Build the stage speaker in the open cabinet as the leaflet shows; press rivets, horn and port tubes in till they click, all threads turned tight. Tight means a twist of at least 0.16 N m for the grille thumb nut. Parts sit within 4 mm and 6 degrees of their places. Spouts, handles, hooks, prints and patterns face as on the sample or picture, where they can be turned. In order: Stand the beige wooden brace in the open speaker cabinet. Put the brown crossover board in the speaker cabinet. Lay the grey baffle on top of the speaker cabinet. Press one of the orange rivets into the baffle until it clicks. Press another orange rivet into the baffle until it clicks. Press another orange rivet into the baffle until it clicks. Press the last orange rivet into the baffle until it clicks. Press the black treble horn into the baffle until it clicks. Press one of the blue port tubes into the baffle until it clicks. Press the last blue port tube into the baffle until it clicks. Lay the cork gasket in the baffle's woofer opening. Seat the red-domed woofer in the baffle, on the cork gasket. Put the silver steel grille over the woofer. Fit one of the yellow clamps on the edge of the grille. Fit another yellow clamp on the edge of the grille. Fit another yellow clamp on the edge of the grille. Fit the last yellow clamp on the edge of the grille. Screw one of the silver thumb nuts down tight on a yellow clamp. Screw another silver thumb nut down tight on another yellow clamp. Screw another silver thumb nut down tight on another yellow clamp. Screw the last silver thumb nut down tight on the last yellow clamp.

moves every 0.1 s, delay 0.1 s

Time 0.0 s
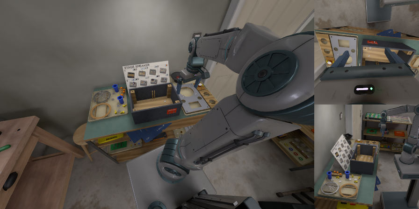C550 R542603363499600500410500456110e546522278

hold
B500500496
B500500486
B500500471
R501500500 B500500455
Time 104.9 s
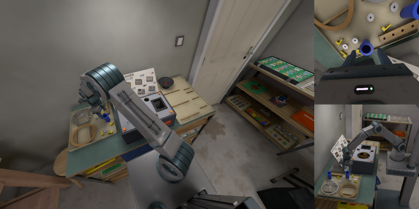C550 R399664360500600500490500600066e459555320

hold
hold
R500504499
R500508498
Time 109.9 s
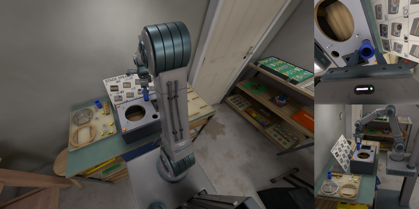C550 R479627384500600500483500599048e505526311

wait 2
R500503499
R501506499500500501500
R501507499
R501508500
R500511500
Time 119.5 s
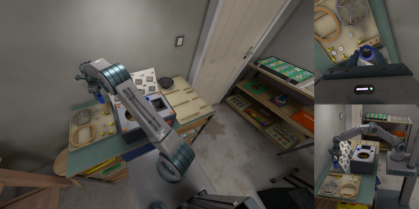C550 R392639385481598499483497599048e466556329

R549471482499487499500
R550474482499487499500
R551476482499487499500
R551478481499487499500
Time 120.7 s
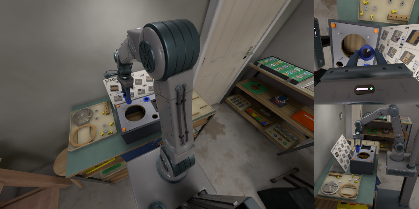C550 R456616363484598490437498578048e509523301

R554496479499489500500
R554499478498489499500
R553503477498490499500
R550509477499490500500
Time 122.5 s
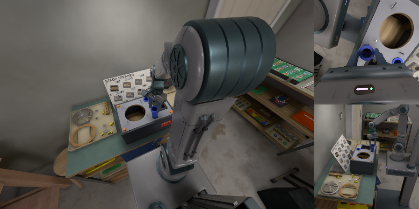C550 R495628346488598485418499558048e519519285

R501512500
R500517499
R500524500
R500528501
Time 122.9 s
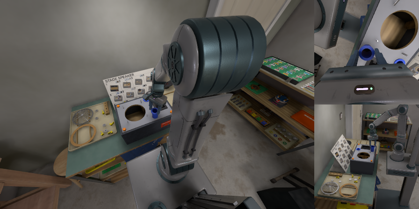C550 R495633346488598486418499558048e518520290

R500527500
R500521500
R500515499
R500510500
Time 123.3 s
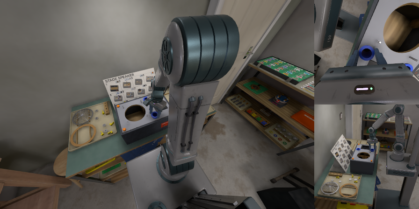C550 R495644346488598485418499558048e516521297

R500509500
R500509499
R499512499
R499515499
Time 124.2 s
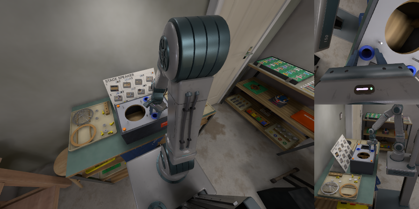C550 R495646346488598486418498558048e516521299

R500499499
R500498500
hold
R500498500
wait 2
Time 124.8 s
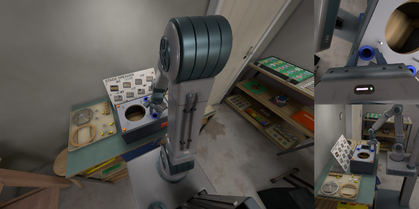C550 R495645346488598486418499558048e516521298

R500498500500500500511
hold
hold
hold
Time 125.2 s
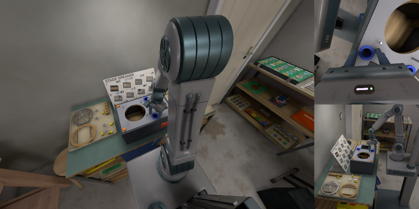C550 R495645346488598486418498558059e516521298

R500499500
R500496500
R498489499500498500500
R494481499500496500500
R484475499501493500471
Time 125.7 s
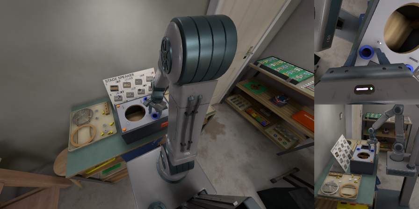C550 R494641345488598485417498556059e517520294

R473473498502490499500
R462477497503487499500
R452484496503486500500
R446493496502486500500
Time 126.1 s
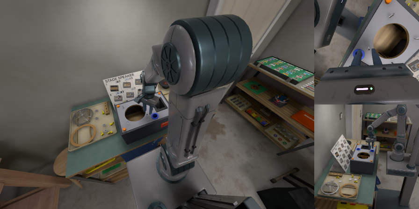C550 R480631344492599487409497541030e516520289

R443499496502486500500
R443504496502487500500
R443508496502487500500
R443511496502488500500
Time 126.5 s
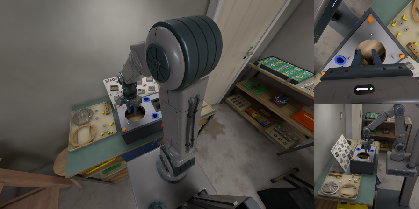C550 R457632342495599489403497523030e508522297

R444514496502488500500
R445516496502488501500
R446519496502488501500
R447522497502488500500
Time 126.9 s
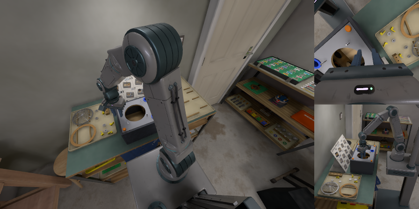C550 R434639339496599490400497506030e495527307

R447524497502488500500
R448526497502489500500
R450529497502489500500
R452532497503489500500
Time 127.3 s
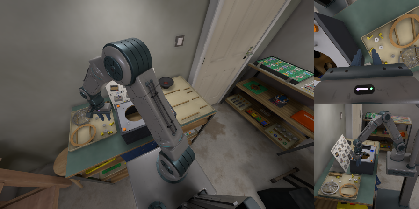C550 R413649338499600492401498490030e478537315

R454534497503489501500
R456536497503489501500
R459539498503489500500
R463540498503490500500
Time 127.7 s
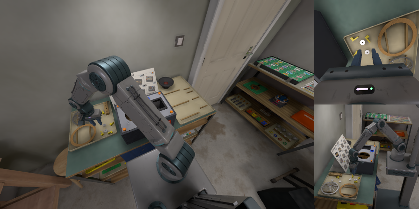C550 R394664336500600496403499474030e461552318

R469537498503491500500
R477529499503493501500e479527503
R485519500502496501500
R492510501501498501500
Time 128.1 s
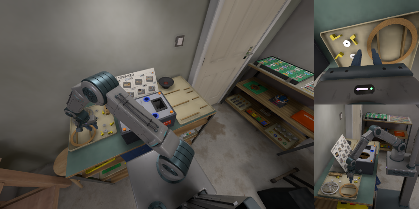C550 R384676335500600499406500465030e452563319

R497504500
hold
hold
hold
hold
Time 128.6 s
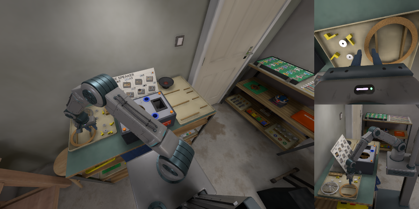C550 R383678335499600500407499464030e451564319

R500504500
R501509500500501499500
R501512500
R500512500
R500508500
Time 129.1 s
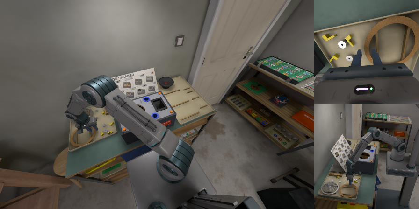C550 R384681335500600500406500465030e449567320

R501505500
R501502500
hold
R500500500500500501497
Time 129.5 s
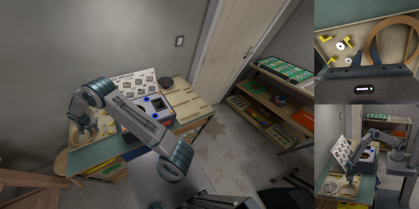C550 R384683335500600500406500465030e449568320

hold
R500500500500500500497
hold
R500500500500500500497
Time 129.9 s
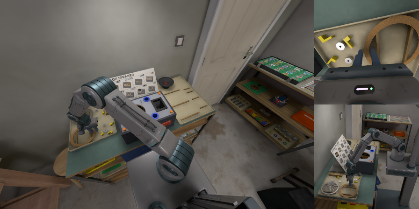C550 R383683335500600500406500465024e449568320

hold
R500500500500500500497
R500500500
R500500500500500500497
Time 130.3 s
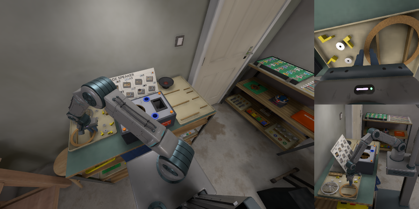C550 R383683335500600500406500465018e449568320

hold
R500500500500500500497
R500500500
hold
hold
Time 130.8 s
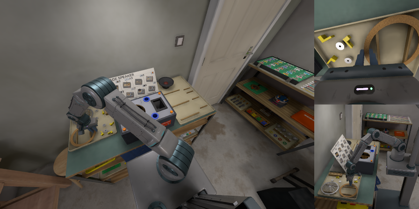C550 R383683335500600500406500465015e449568320

R501497500
R502492500
R506484501
R512476502
R522468505
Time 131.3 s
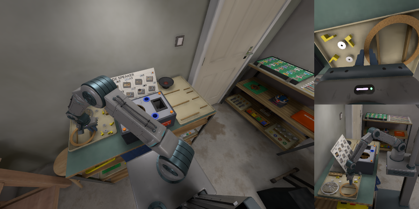C550 R385679335500600500406500465015e452563319

R530463507500499500500
R537460510
R540460510
R542461511
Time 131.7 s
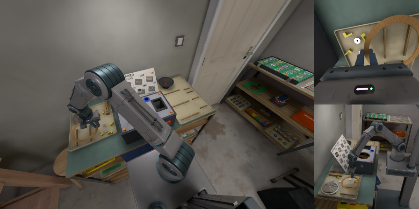C550 R397664339499600500407499464015e465548318

R543462511499499499500
R544463512
R545465513
R547468514
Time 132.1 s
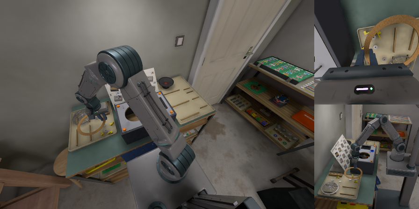C550 R415649344500600500407500463015e482536315

R548470515500499500500
R550473515
R551476515
R553481515500499500500
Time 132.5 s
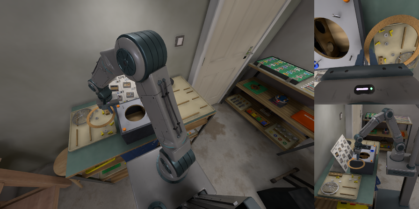C550 R435637350499600500408499462015e497527309

R553486516
R555491515500499499500
R555495514500499499500
R555500512
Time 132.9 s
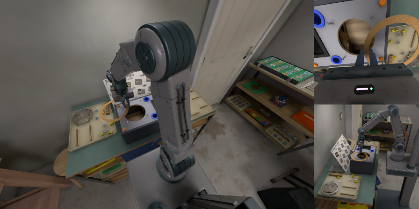C550 R457632357499600500408500461015e508523302

R553504511499498500500
R544508508
R533510506
R519510503
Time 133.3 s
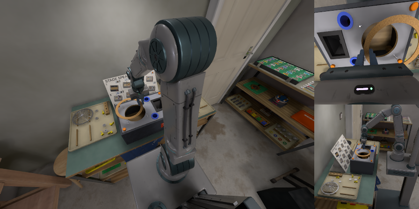C550 R476634361499600499409499459015e512522301

R509508501
hold
hold
R500500500
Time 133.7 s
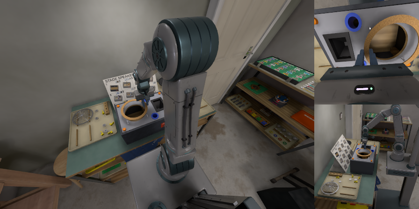C550 R480636362499600500409499459015e513522302

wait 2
R500503500
R500505499501500499500
R500506499
R500506500
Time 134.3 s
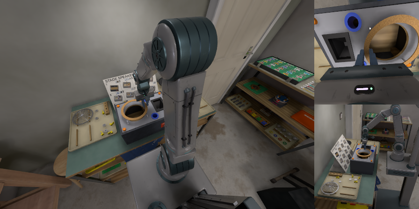C550 R480638362500600500409500459015e512523302

R500508500
R500510500
R499512500
R500513500
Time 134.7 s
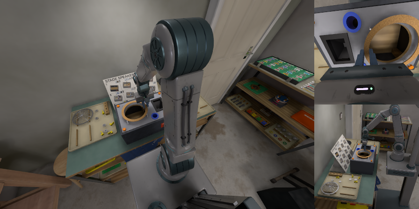C550 R480641362500600500409501459015e511523305

R500512500
R500509500
R500505500
R500503500500500500512
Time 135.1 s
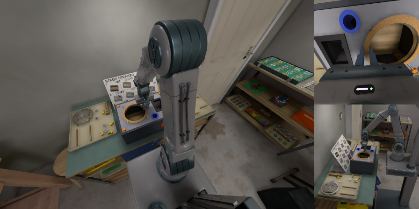C550 R480646362500600500409501459015e510524308

hold
hold
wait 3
R500497500
R501493501500500501500
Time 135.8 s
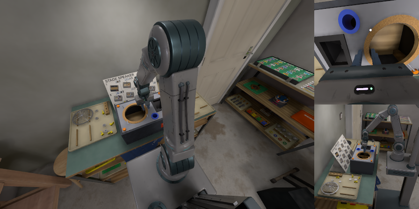C550 R480646362500600500409501459027e510524308

R504488506501501503500
R508484512501502505495
R514482522500505508500
R519483531500506512500
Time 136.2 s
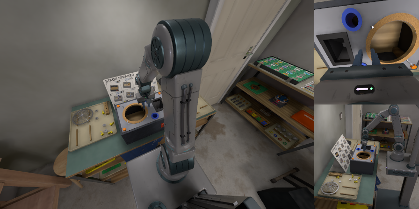C550 R482641365495600501408496461022e514523305

R524487539501508515500
R527491543501509517500e523505520
R528495545501509518500
R530499545501509518500
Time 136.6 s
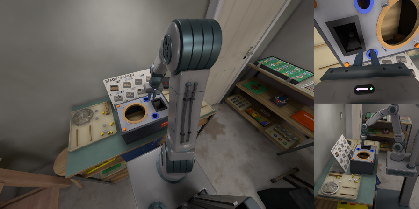C550 R491636381474597503407476471022e522526313

R529504544500509518500
R529508543500509518500
R529512543500509518500
R530514542501509517500
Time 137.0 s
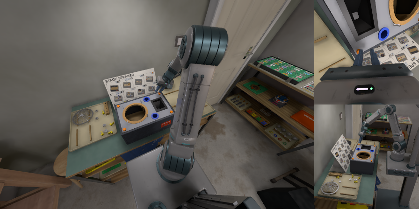C550 R503638399451587508413453483022e535534327

R530517541501509517500
R530520541500510518500
R530522541500510518500
R529523541500509518500
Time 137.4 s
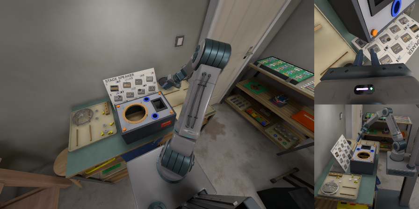C550 R515645417433572515426433494022e550549341

R529524540500509518500
R529526540500509518500
R529526540501509518500
R528525540501509518500
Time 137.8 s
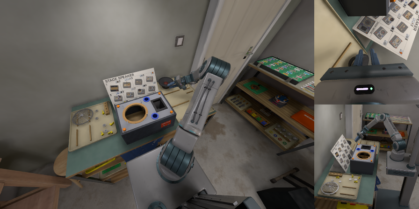C550 R527654434419554524445416502022e565573352

R527524540500509518500
R526523539500509517500
R522520535500508516500
R518516530501507514500
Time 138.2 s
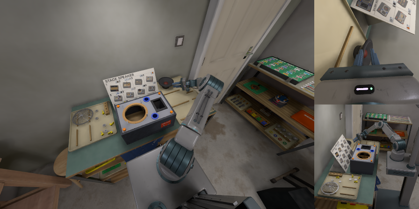C550 R539664450412532534468406507022e571602358

R512511522501505510500
R507506513500503506500
R503502506
R501500502500501501500
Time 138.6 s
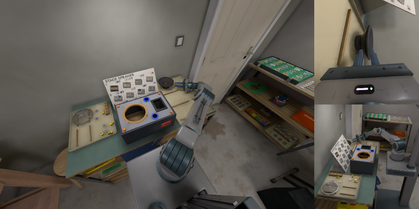C550 R544668457410521539481402508022e570617360

hold
hold
hold
hold
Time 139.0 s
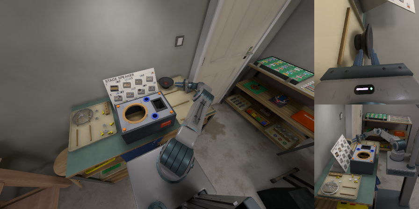C550 R544668458411520540481402508022e570617360

R496500503
R492500506501500501500
R487501508
R486503508
R488502506
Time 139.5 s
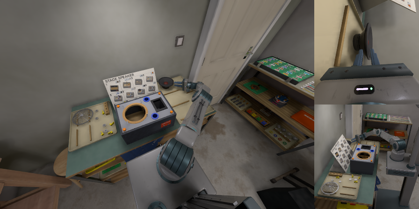C550 R540668460410519540482402508022e567619361

R493502503
R497500501
hold
R499500500500500500493
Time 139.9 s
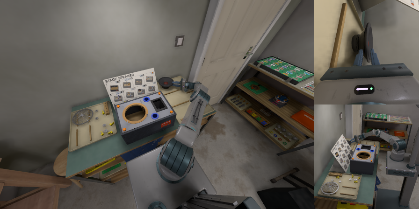C550 R538669461410519540482402508022e566620362

hold
R500500500500500500494
hold
R500500500500500500497
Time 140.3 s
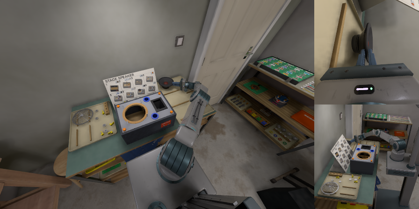C550 R538669461410519540482402508010e566620362

hold
R500500500500500499497
hold
hold
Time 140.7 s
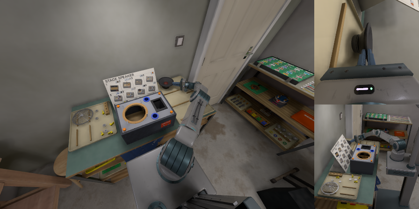C550 R538669461410519540483402507006e566620362

R500501500500500499504
hold
R500500500
hold
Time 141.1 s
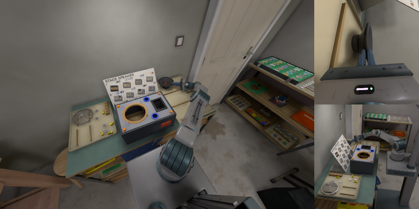C550 R538669461410518540483402507006e566620362

hold
hold
R500493500497500494500
R501485500495500489500
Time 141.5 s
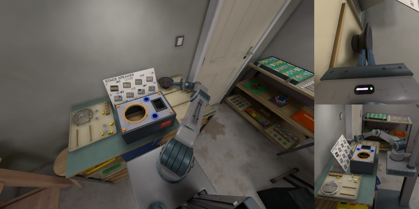C550 R537668461411521540481402508006e566618362

R502480500493500485500
R503481499493500484500
R502481500492500483500
R502481499492500482500
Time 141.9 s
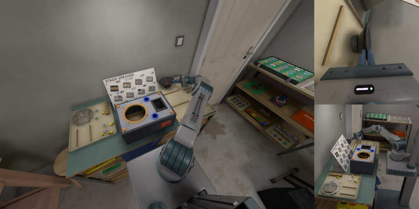C550 R538661461417543537461410517005e563600362

R501482499492500482500
R502485499492500482500
R501488500492500483500
R501490500493500483504
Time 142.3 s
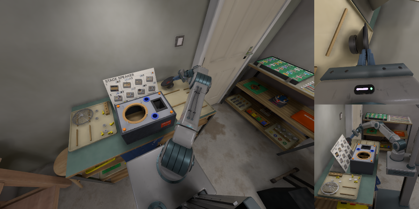C550 R538655461431566531440425527005e555588363

R501492500494500484500
R501492500494500485500
R501489500494500486500
R500485500495500488500
